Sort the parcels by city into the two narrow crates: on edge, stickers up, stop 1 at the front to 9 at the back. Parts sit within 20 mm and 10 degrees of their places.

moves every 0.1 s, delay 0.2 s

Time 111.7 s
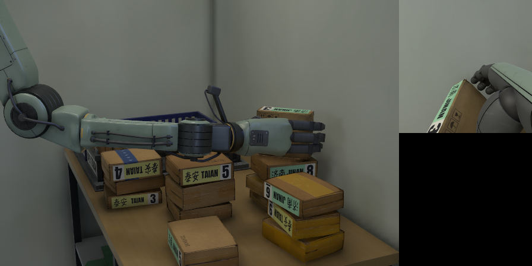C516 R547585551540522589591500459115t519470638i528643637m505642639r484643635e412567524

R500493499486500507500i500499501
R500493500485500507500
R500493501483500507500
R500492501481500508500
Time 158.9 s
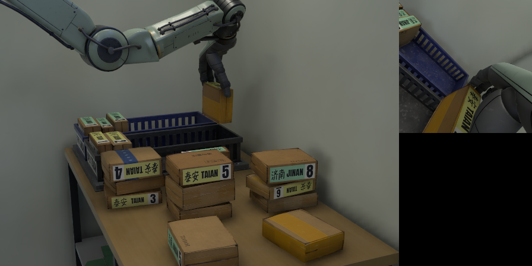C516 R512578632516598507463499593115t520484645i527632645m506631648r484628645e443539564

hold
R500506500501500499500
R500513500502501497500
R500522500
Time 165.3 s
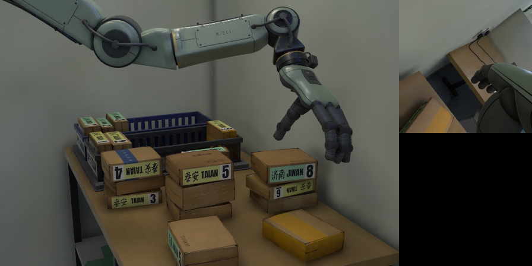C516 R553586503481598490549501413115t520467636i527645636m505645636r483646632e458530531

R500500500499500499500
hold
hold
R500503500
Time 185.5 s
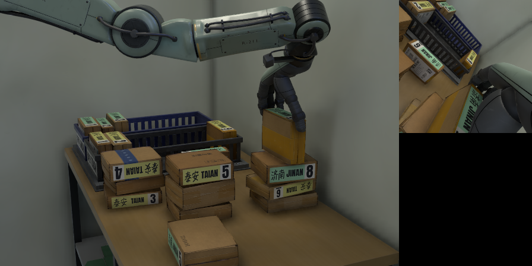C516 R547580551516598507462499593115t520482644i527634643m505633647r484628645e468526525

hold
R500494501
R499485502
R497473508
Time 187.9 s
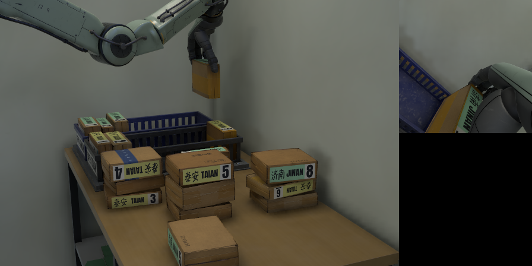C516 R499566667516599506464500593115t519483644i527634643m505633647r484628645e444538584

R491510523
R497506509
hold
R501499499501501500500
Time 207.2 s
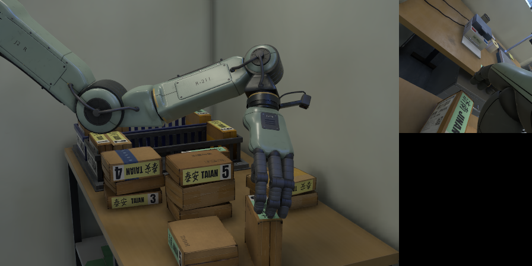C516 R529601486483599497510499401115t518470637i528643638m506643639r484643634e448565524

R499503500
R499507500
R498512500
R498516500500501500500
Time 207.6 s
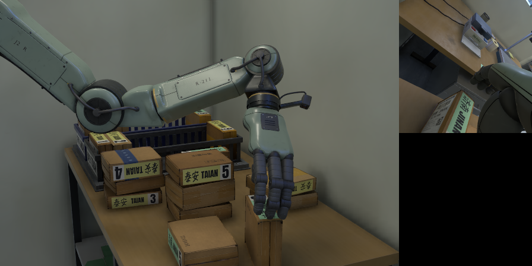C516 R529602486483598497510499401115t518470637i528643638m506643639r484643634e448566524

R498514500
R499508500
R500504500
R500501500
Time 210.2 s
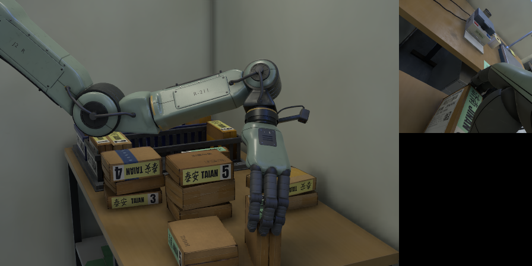C516 R528609486483598497510499400115t520486646i527631645m505629649r484626645e446567524

R509476522500486497500
R513469535501479495500
R516467545502474494500
R516469550503471494500
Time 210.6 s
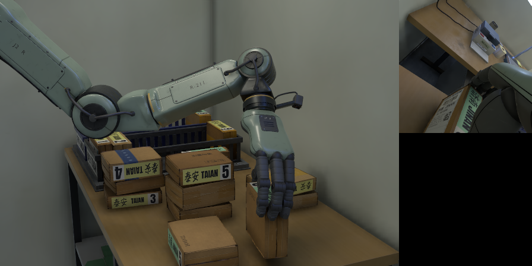C516 R533598498490599495534499406115t520487646i527631645m505629649r484626645e444569528

R514473553504470494500t498510502
R511475555504469495500
R507478558505469496500
R504480560506469496500
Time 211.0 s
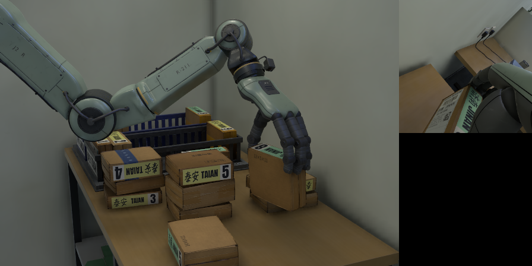C516 R539586522499600497573499432115t519486646i527631645m505629649r484626645e440573534

R502482561506469497500
R498485561505469498500
R494487563505469499500
R491489564504469499500
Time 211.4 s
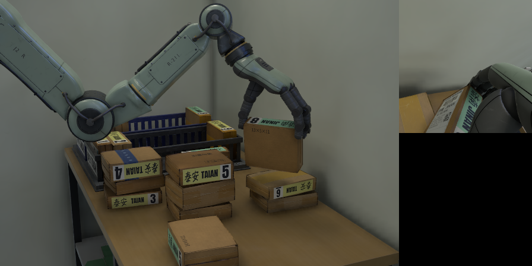C516 R538579549502600505596499474115t519486646i527631645m505629649r484626645e439574539

R488490563503469500500
R484492563502468501500
R479493562501468500500
R476494562500468500500
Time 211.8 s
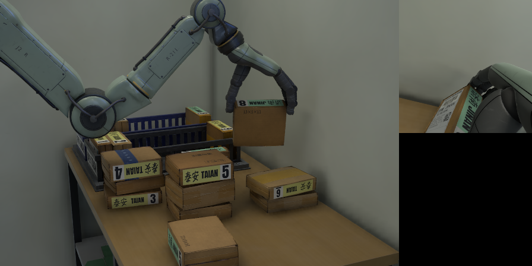C516 R532576574500600507599499516115t519486646i527631645m505629649r484626645e439573545

R472496561499468500500t498510502m501489502
R470497560498469499500
R468499560497469498500
R467500559497469498500
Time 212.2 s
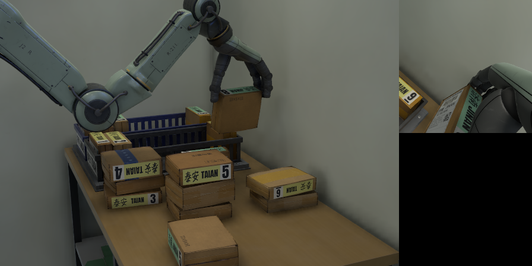C516 R520574600499600503580499560115t519486646i527631645m505629649r484626645e437572553

R467500559498469497500
R467500559498469496500
R467501558498469496500
R467502558499469496500
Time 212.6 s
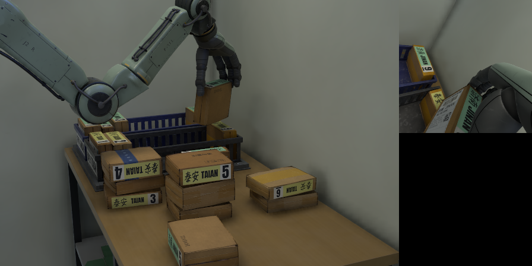C516 R503574629505600498537500593115t519486646i527631645m505629649r484626645e435569564

R468501559500469496500
R469502559500469496500
R471502557501470496500
R474502552502473496500
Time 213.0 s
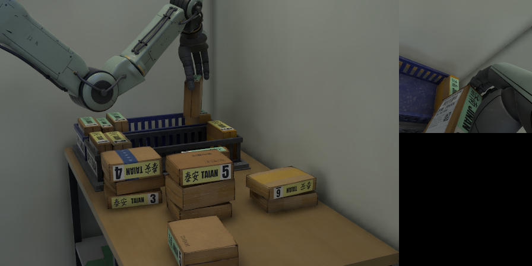C516 R491575652512599500496500600115t519486646i528631645m506629649r484626645e433564576

R480501539502480497500
R487501524501487499500
R494500511501494500500
hold
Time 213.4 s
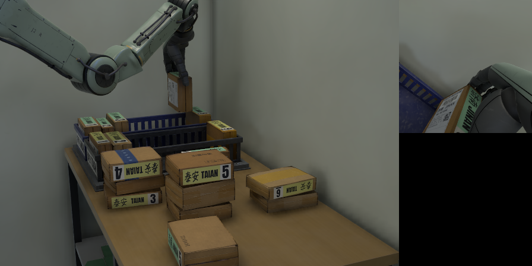C516 R481576669516599506465500594115t519486646i528631645m506629649r484626645e433557586

Rt499509501m500487501
hold
R500499500
R501500500
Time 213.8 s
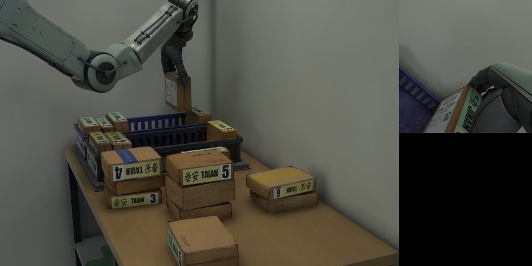C516 R481576670516599507464499593115t520487646i527631645m505629649r484626645e433557586

R502501500
R502507500
R502513501
R501522500
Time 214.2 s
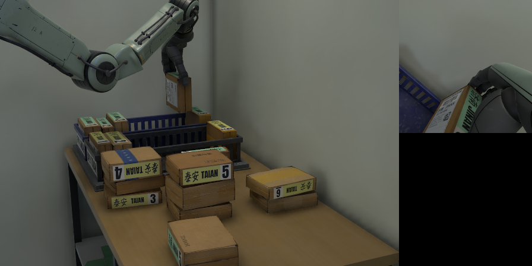C516 R482578670515599507464499593115t520487646i527631645m505629649r484626645e433557586

R501528500
R500531500
R499530501
R498531503
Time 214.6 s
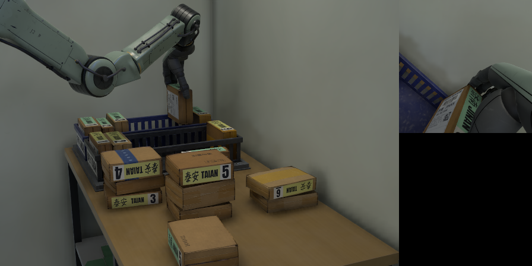C516 R482590671515599507464499593115t520486646i527631645m505629649r484626645e431560584

R498529505
R500523504
R502516503
R506508502
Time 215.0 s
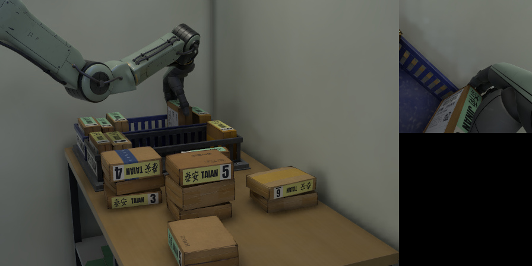C516 R482604672515599507464499593115t520486646i527631645m505629649r484626645e429563583

R508501503
R509499503
R508499502
R506499500
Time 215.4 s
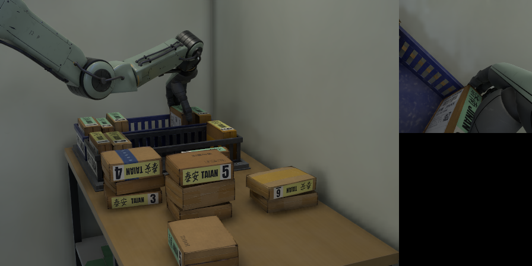C516 R486606674515599507464499593115t520486646i527631645m505629649r484626645e431560584

R504499498500500499500
R503500496
R503501495t496508502m500487502r500499500
Rr500497501
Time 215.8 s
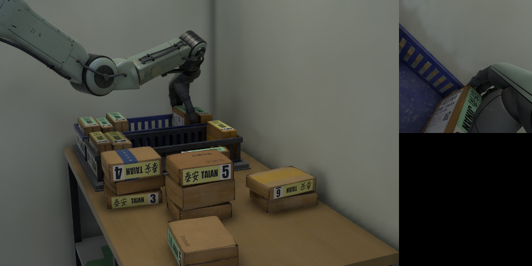C516 R487606673516599507463499593115t520487646i528631645m506629649r484626645e432559584

hold
Rt497511502i500494502m500490501
hold
Rt497508501i500495501m500492501r500498501
Rt499501500i500498501m500497501r500499500
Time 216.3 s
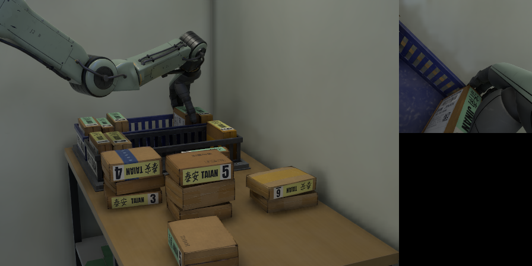C516 R487606673516598507463499593115t520486646i528631645m506629650r484626645e432559584

R500499500t500498499i500499500m500499500r500499500
R500498500t499497499i500499500m500499500r500500499
Rt499498499i499500500m500500499r500501499
R500497500t499499499i500501499r500502499
R500497501t499497498i500503498m500503498r500504498
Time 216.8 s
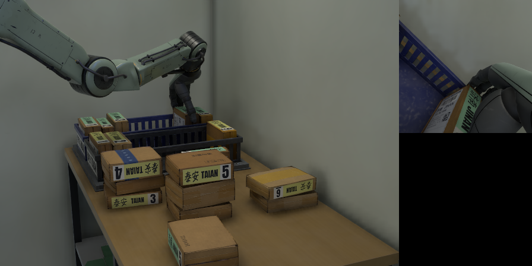C516 R487606673516598507464499593115t520482645i528632645m506630649r484628644e432559584

Rt496493495i500507495m500507494r500509495
Rt499493495i500508495m499509493r500509494
Rt501496497i500505497m499506495r500507496
Rt502499500i500501500m499502499
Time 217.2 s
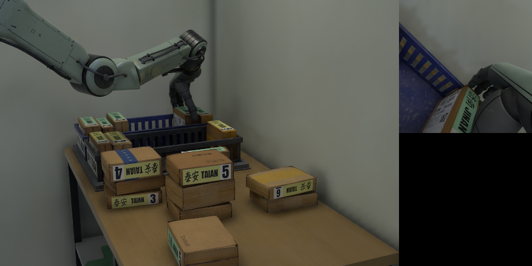C516 R487605673516598507464499593115t517476640i528638640m506636644r484636640e432559584

R500499499t503500500
R500497499t500500501i500498502
R500493500e500492500
R500488500t499500500e500486501
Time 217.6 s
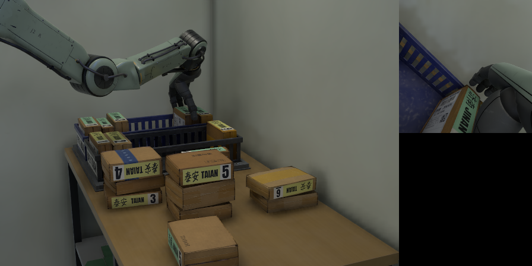C516 R487604673516598507464499593115t521475640i528639641m505638643r484639638e432559584

R500484500e500482500
R499481500e500480500
R500476500e501478501
R500472500e501478501
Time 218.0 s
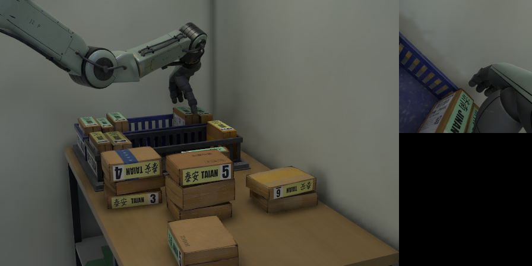C516 R487597673516598507464499593115t520475640i528637642m505638643r484639638e432551584

R500475500e501479501
R500480500e500479500
R500480500e500479500
R500480500e500479500
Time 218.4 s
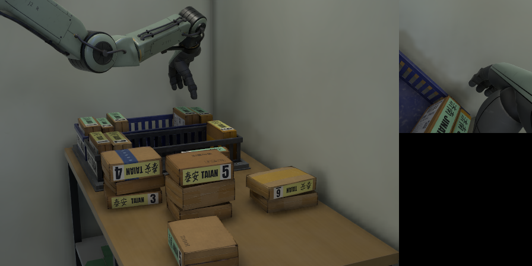C516 R487587673516598507464499593115t520475640i528637642m505638643r484639638e432542584

R500479499e500479500
R500479499e500479500
R500478500e500479500
R500480500e500479500
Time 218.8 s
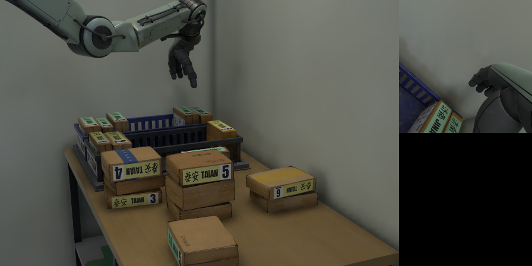C516 R487576673516598507464499593115t520475640i528637642m505638643r484639638e432533584

R500480500e500479500
R499479500e500479500
R500479500e500478500
R500478500e501478500
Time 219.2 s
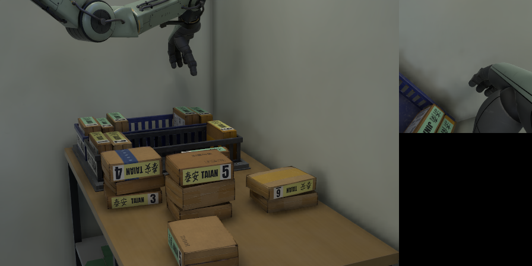C516 R487568673516598507464499593115t520475640i528637642m505638643r484639638e432523584

R500478500e501479500
R500479500e500479500
R500480500e500478500
R500478500e500478500
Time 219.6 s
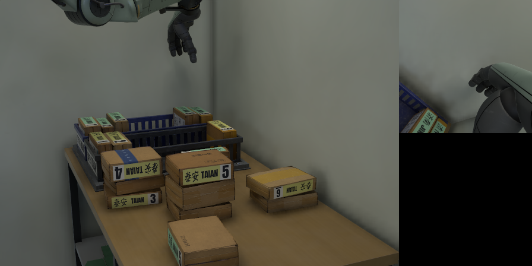C516 R487558673516598507464499593115t520475640i528637642m505638643r484639638e432514584

R500478500e500479500
R500479500e500479500
R500483500e500479500
R500487500e500482500
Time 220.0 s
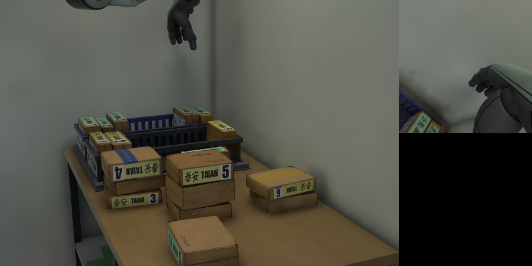C516 R487549673516598507464499593115t520475640i528637642m505638643r484639638e432504584

R500492499e500489500
hold
R500499500
hold
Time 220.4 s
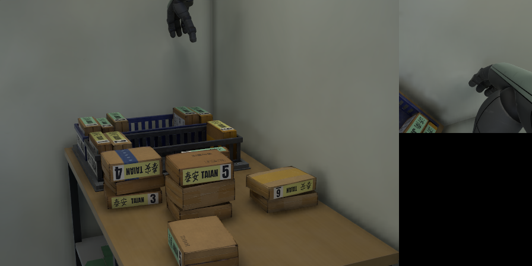C516 R487545673516599507464500593115t520475640i528637642m505638643r484639638e432499584

hold
hold
R500499491
R500500479
R500501462500501499500
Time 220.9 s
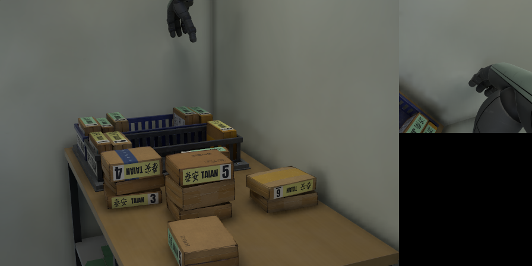C516 R487545672516598507464500593115t520475640i528637642m505638643r484639638e432500583

R500500448
R500500439500501499500
R500501435500501498500
R500509434500501498500
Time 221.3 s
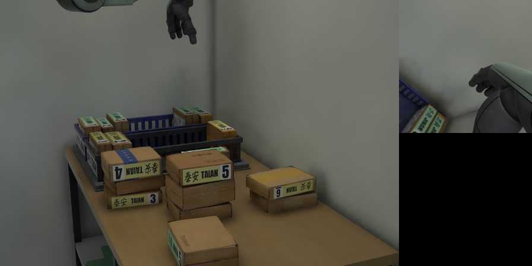C516 R488545654518598507465499594115t520475640i528637642m505638643r484639638e427512570

R500519435500501499500
R500532435500501499500
R500543434499501499500
R500548434499501499500
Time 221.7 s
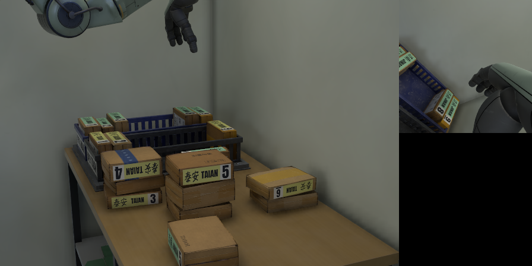C516 R489553622522597509466499594115t520475640i528637642m505638643r484639638e419524552

R500549435500501498500
R500549437500501498500
R499546441499501498500
R499534455
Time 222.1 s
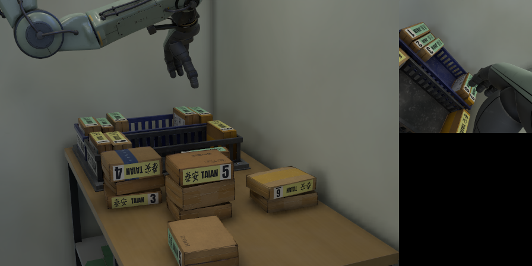C516 R489571596524597510467499594115t520475640i528637642m505638643r484639638e408531538

R500522470499501499500
R501506478
R500494477
R500489464500500499500
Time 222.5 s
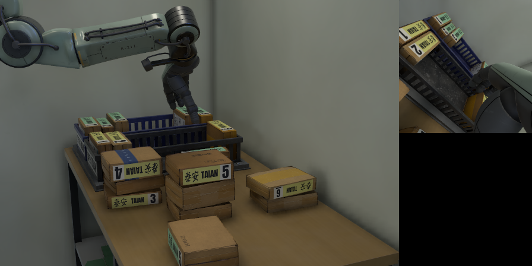C516 R489584578526596509468499595115t520475640i528637642m505638643r484639638e404533533

R500489448500501498500t500498500i500502499m500502499r500501498
R500493439500501498500t497497498i500503497m500503497r500503497
R500498436500501498500t500499499i500501499m500501499r500501499
R501500435t499497498i500504497m500504497r500504497
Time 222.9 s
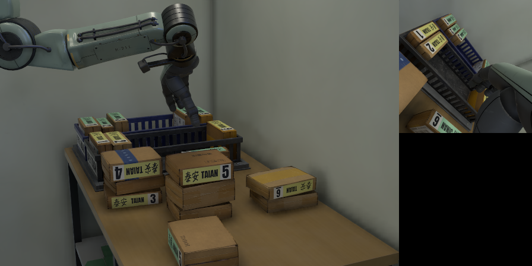C516 R490580556529595510469499595115t519473640i528639641m505640641r484640637e403533527

R501501435499501499500t501498499i500502499m500502499r500502499
R500500434499502498500t501495497i500505496m500505496r500505496
R500500434t501495497i500505496m500504496r500505496
R500500435499501499500
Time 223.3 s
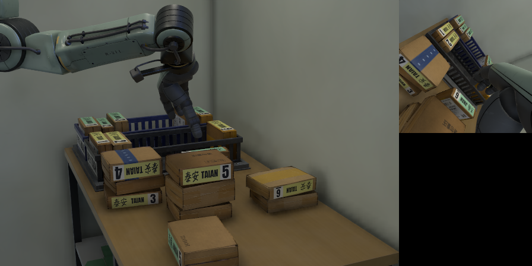C516 R491580531531594511470499595115t519471638i528642638m505642639r483643635e405532519

R501501435499501498500t500496498
R501505436499501498500
R500508440499501499500
R500510454499501499500
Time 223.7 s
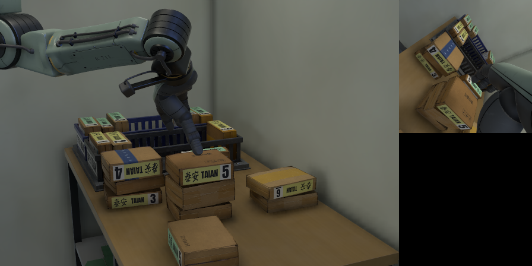C516 R492580502535593511471499596115t520466635i528646635m505646636r483647631e411528508

R501511471
R501507486
hold
hold
